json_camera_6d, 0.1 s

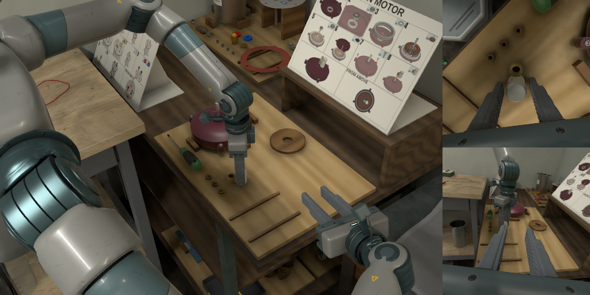R 201 104 1077, -33 -39 86, 93 -28 23, 34. L 54 73 1434, 7 75 66, 2 -66 75, 47. Base. Camera 1055, -8 -75 -66
{"right": {"position": [0.201, 0.104, 1.077], "rotation": [-0.157, -0.878, -0.453, 0.932, -0.283, 0.226], "gripper": 0.034}, "left": {"position": [0.054, 0.073, 1.434], "rotation": [-0.997, 0.040, 0.067, 0.024, -0.661, 0.750], "gripper": 0.047}, "base": [0.000, 0.000, 0.000]}

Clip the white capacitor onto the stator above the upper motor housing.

{"right": {"position": [0.201, 0.104, 1.077], "rotation": [-0.157, -0.878, -0.453, 0.932, -0.283, 0.226], "gripper": 0.034}, "left": {"position": [0.055, 0.072, 1.434], "rotation": [-0.997, 0.042, 0.067, 0.023, -0.661, 0.750], "gripper": 0.007}, "base": [0.000, 0.000, 0.000]}
